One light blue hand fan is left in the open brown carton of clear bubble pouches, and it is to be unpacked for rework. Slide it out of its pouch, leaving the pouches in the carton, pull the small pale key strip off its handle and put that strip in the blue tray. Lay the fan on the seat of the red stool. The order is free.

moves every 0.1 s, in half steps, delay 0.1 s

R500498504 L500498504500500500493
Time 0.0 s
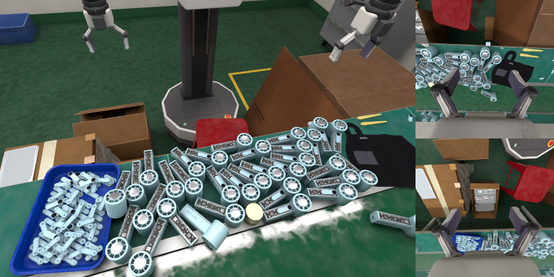C554 R425610418500600500596500527096e371526468 L610590391500600500596500527096e590510464

R501514494492494503500 L493506509503492506500
R501540478479486507496 L480518516508480513487
R504558465471478509500 L470526520510470519500
R508562463469474508497 L466528520511468521492
R508560463470472505500 L466528522511468523500
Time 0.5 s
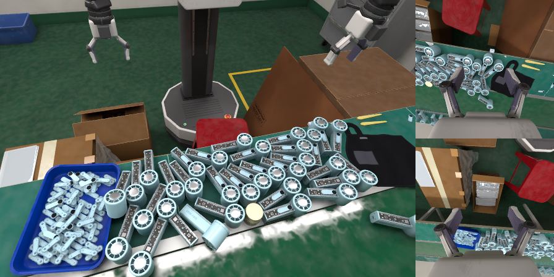C554 R425619413496599487593508536091e373527465 L605593394491599504591507541079e590511463

R508558465472472505500 L467528526511468523492
R508556465474470503500 L467526524511468523500
R510556465476468503496 L466526522513468523492
R510556465478468503500 L466528522513468523500
R510556467482466502500 L466528522511468523493
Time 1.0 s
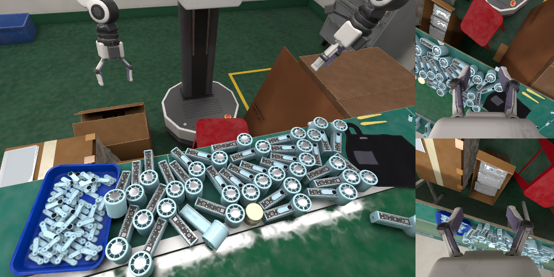C554 R427634404499594465580521556087e377530455 L596601399470595509574517565059e592513462

R508554467486466500500 L468526522511468523500
R508554469488464499496 L467526524511468523492
R506554469490464501500 L467526524513468523500
R506552469494464501500 L466526522512468521493
R506550469500464500500 L466528520511468521500
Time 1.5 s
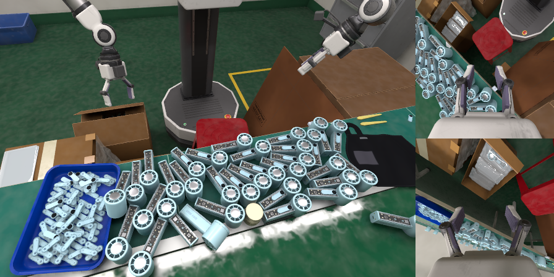C554 R429648395510590457561528574083e385534443 L587608403451587507549521585041e595515462

R507550471504462502496 L466528522511468523492
R505550473508464503500 L466526522511468523500
R503548473513464505500 L468526522511468523492
R501546476519468506500 L468526520511468523500
R503546473521470506497 L468526522513466523493
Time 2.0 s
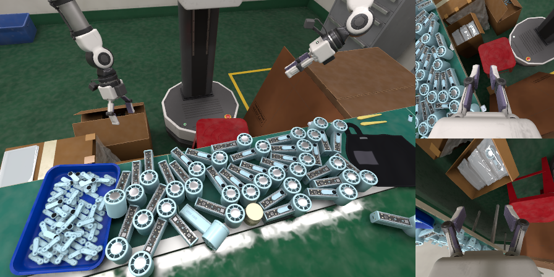C554 R431662387520593469534523591079e399538430 L578615408435576498519519596022e598516462

R503544475523470509500 L468526522512466521500
R501542476522470514500 L468526522511468521494
R497542478520472518500 L466526520511468523500
R499542478518472520496 L466526520511468523492
R499542478517472524500 L468526522511468523500
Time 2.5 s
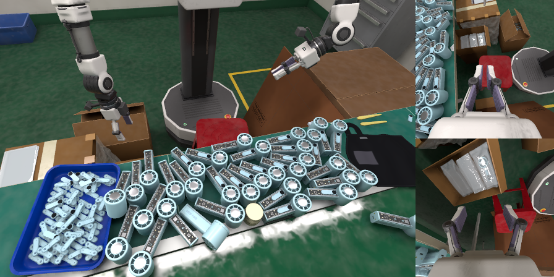C554 R431674381516598492508507599073e417546418 L570622412424563485488510599005e600520461

R499542476515474526500 L468526522511468521500
R497542476511474529500 L478518517508476517500
R497542476510476531496 L489510509
R497542478508476531500
R499542478508476533500 L500498502500500500500
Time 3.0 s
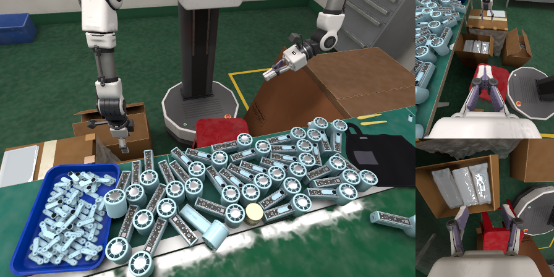C554 R430685374492600506485493599068e435561412 L564627415420554474469500595000e601524459

R500530484505482526500
R501514492500492514500
hold
hold
R498496504500500500500
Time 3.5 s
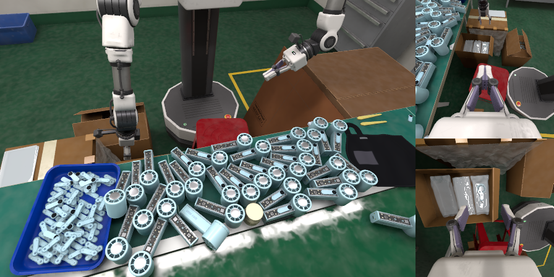C554 R430690371477597507477488597068e444571411 L564627415420555474469500595000e601524459

hold
R500498502
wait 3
R500496504 L500498504
R501494506 L501498506
hold
